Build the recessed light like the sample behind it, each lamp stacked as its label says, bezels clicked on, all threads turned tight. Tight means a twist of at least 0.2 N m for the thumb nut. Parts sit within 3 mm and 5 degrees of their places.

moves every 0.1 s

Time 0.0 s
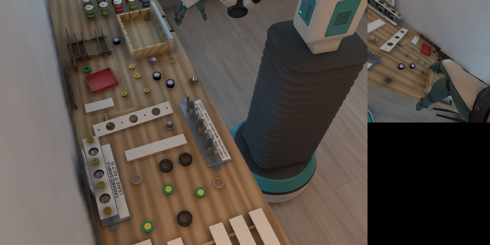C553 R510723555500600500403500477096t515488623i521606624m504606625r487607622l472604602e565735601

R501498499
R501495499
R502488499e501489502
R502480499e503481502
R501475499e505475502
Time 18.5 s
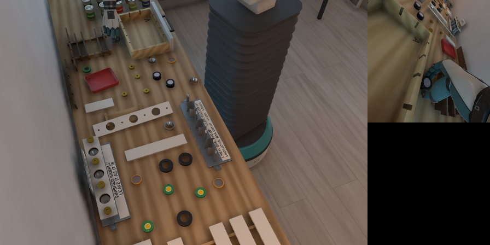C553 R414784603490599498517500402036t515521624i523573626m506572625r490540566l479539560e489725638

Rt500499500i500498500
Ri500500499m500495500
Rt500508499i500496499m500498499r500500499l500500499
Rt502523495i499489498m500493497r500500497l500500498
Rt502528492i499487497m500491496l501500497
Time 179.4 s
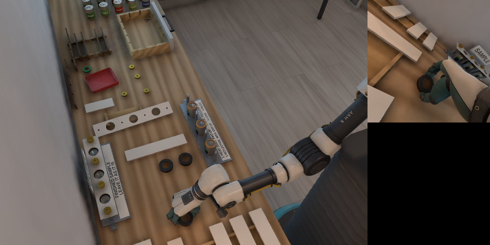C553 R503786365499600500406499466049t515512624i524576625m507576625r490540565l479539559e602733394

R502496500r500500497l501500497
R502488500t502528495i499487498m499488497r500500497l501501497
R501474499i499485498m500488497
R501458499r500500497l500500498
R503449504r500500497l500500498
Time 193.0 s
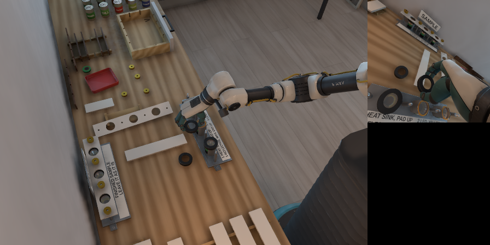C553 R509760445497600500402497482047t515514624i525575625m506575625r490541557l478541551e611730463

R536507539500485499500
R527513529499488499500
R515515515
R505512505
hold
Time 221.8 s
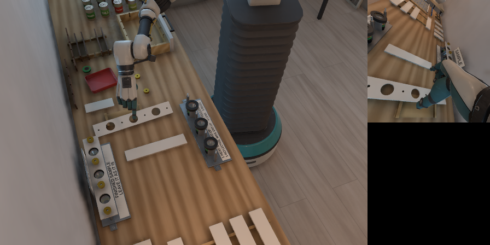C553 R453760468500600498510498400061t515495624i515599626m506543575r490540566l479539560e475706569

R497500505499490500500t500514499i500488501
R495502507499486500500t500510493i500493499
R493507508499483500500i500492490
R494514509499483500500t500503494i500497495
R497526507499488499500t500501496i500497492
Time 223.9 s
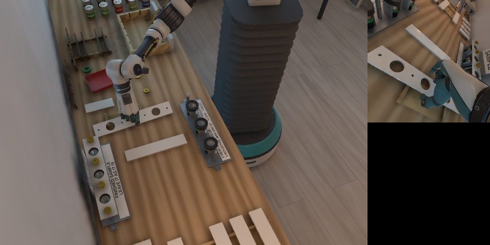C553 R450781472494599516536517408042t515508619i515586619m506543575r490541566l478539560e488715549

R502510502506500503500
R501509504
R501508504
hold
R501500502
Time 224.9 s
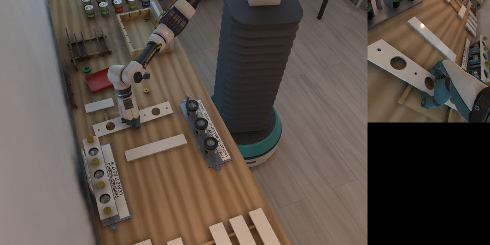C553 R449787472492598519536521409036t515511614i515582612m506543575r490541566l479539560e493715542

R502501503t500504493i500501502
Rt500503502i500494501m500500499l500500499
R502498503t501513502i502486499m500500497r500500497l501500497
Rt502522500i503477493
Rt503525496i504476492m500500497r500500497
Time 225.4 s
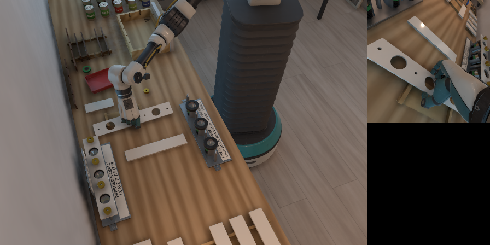C553 R449787472492598519536521409033t515513614i515580612m506544572r490541564l479539557e493715542

R502498502t502525493i504477491m500500497r500500497l501500497
R502494502m500500497
R501490502499500499500m500500497r500500497
R501487502497500499500t501524494m500500497r500500497l500500498
R501486503493500498500
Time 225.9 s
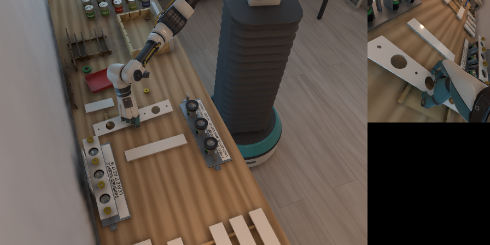C553 R449785472493598518536519409033t515513613i516579611m506544567r491540560l479539554e491715545

R502486504489500496500m500500497r499501497l500501498
R501486504487500495500
R501487504487500495500i503478492m500500497l500501499
R500489503490500496500
R501492503493500497500m500501498r500501499l500501499
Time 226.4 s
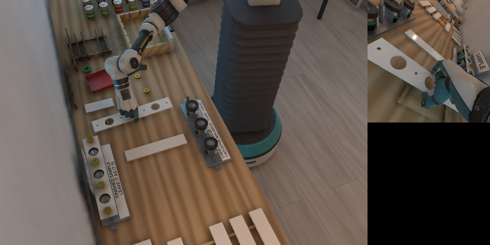C553 R449780473500600499537499407033t515513613i515579611m506544564r490541557l479540552e483714559

R502494501496500498500
hold
R501497501r500501499l500501499
hold
hold
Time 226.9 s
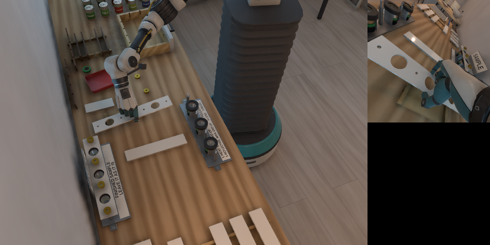C553 R449780473502600496537496407034t515513613i515579611m506545563r490543556l478542551e482713560

hold
hold
R502488501t502520496i503482495
R502478501t501517497i502484496
R500462501t501515497i502486496
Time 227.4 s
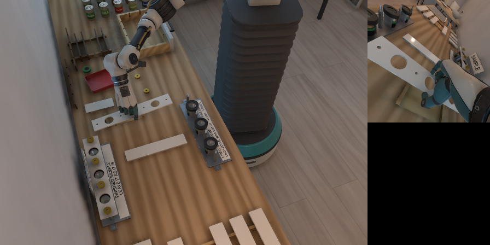C553 R450775473502600496537496407034t515513613i515579611m506545563r490543556l478542551e480712562

R502453502500501500500t501514498i502488497
R510453499500507501500t501513498i501489497
R521464497501513501500t501512498i501490497
R531479495501518500500
R534490494501520500500t501511498
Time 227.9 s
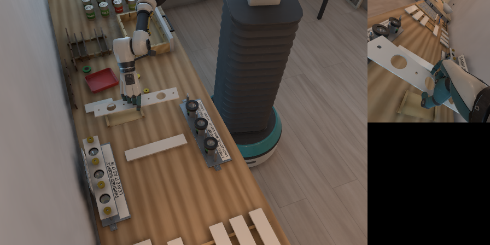C553 R457759471500600497519498402034t515512613i515580611m506545563r490543556l478542551e471700572

R534497493501521500500
R533498492501521501500t500510499i501491498
R533499493501521501500
R533498493501521501500
R533497493501521501500
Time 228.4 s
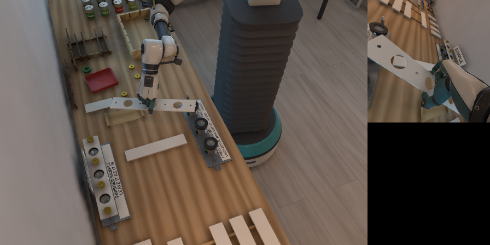C553 R473759468498600500483500401035t515512614i515580611m506545563r490543556l478542551e479714573

R532497492501521501500
R532498492501521502500
R533498492501521502500
R533498493502521502500
R532498493502521501500
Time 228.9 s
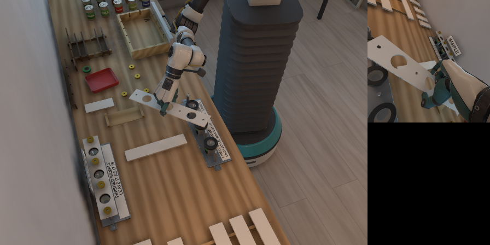C553 R489759464497600503449501414035t515512614i515580611m506545563r490543556l478542551e503736561

R532498493502521501500
R532498493501520502500
R533498493501521502500
R532498493502520502500
R532498493502521501500
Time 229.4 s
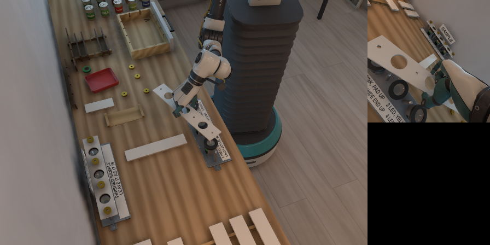C553 R505759460497600506422501437035t515512614i515580611m506545563r490543556l478542551e532742547

R531498494502520501500
R530499494501520501500
R528499494501518502500
R523503496501514501500t501510498
R516507498501510501500
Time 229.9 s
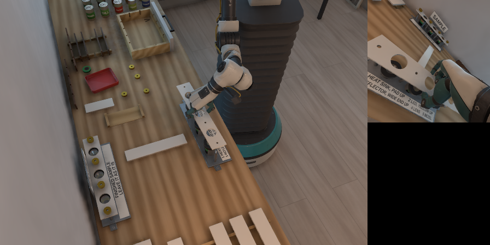C553 R518760457497600509407501463035t515512613i515580611m506545563r490543556l478542551e549738538

R509510499
R504509500500502500500
R502506501
hold
R501498501
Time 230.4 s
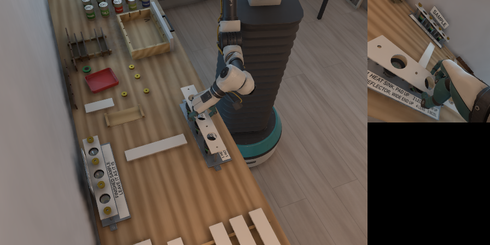C553 R520764457498600510406501466035t516512613i515580611m506545563r490543556l478542551e551738538

hold
hold
hold
hold
R500497501
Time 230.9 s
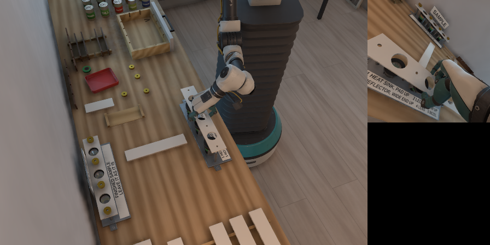C553 R520764457498600510406501466035t516512613i515580611m506545563r490543556l478542551e551738538

hold
hold
hold
hold
hold
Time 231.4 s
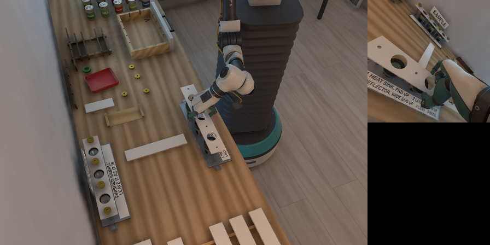C553 R519764457498600510406501466035t516512613i515580611m506545563r490543556l478542551e551738538

hold
R500504502498500500500
R500511502497500499500
R500512502
R500508501
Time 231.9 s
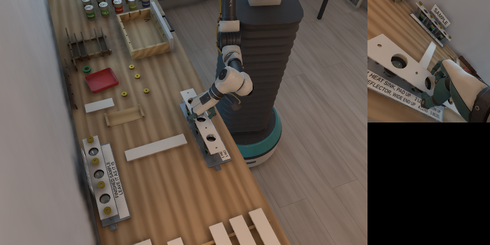C553 R519768457499600507406501466035t516512613i515580611m506545563r490543556l478542551e551739540

R501506500
R501505500
hold
hold
hold
R501500502
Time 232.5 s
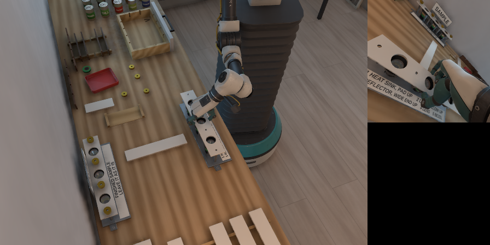C553 R519771457499600507406501466035t516512613i515580611m506545563r490543556l478542551e550739540

R501504501
R501505501
R501504501
R501501501
hold
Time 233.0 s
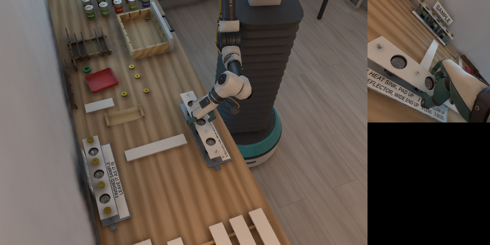C553 R519773457499600507406501466035t515512613i515580611m506545563r490543556l478542551e550740541

R501498501
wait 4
R501499501
hold
hold
R501499501t500508499i501494499
Rt500503500i500498500
Rt500499502i500501502
Rt500496505i500503505
Rt500495508i500504508
Rt499492510i500508513m500499505r500500503l500498504
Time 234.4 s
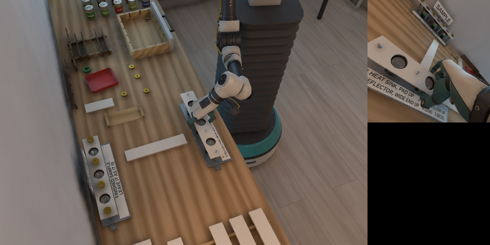C553 R519774457499600507406501466042t515507620i515585618m506545563r490543556l478542551e550740541

Rt501496506i500506509m500498507r500499504l500499503
Rt502499503m500499509r500498507l501498506
Rt502500500m500500506r500499504
Rt499499500m500501504r500501503l500500503
R501497501t499499500r500500502l500500502
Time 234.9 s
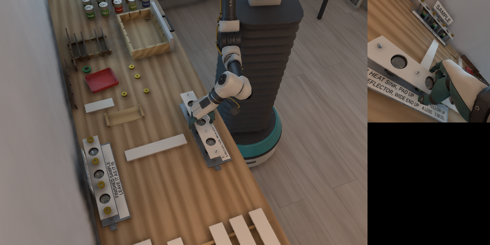C553 R519774457499600507406501466048t516503624i515590625m506543573r490542563l478540557e550740541

R501491501t498499500r500500502l500500502
R501484501m500500501l501499502
R501473501r500499501
R501468501r500499501
R501471501r500499501
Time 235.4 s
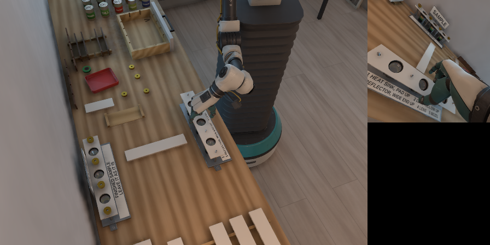C553 R519764457499600507406501466048t515503625i515590625m506544574r490540565l479539559e551738539

R501480501
R501489501
hold
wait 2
Ri500501500m500500501
Rt500496500i502505500m500501511
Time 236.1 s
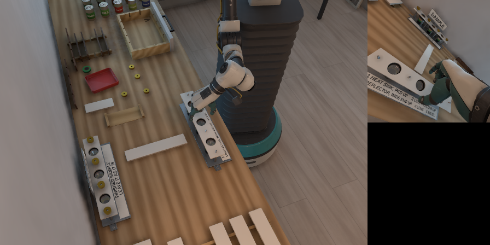C553 R519760457499600507406501466049t515503625i515590625m506544575r490540566l479539559e551737538

Rt500491500i505511500m499514534
Rt500487499i506513499m499544547
Rt501489498i507509499m501558537
Ri505505499m501541517
Rm501526502
